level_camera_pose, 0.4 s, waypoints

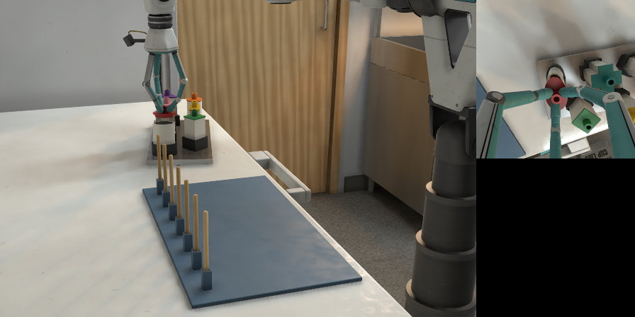R -187 424 1546, 0 100 0, 59 0 81, 11, tips 0 -11 199, 11 6 199, -11 6 199. Base. Camera 1425, 0 34 94, 100 0 0
R453606636500600500559500581011t500500500i500500500m500500500 B500500500

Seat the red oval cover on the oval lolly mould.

R453607637500600500559500581000t500505498i492495497m507496498
